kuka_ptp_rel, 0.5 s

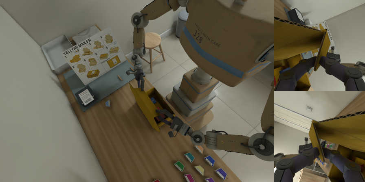R joints 57 37 -121 78 45 27 -129, 433 -84 199, 37 93 -3, 31 -15 -94, 0, tips 0 -6 145, 0 8 146. L joints 53 40 -113 81 38 27 -135, 431 89 199, 39 -92 -3, -30 -16 94, 0, tips 0 6 145, 0 -7 147. Torso joints 619. Base. Camera 588 302 950, -14 -46 -88, -87 49 -11

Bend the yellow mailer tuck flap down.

R: PTP_REL {A1 8.84, A2 6.18, A3 -0.79, A4 12.90, A5 -11.21, A6 -3.72, A7 23.79}
R: GRIP(10.9)
R: SET_thumb({thumb_x 0.0, thumb_y -28.1, thumb_z 9.9})
R: SET_index({index_x 0.0, index_y 35.2, index_z 15.0})
L: PTP_REL {A1 6.21, A2 6.60, A3 2.53, A4 12.16, A5 -12.88, A6 -4.01, A7 23.73}
L: GRIP(11.0)
L: SET_thumb({thumb_x 0.0, thumb_y 29.0, thumb_z 9.7})
L: SET_index({index_x 0.0, index_y -37.1, index_z 15.8})
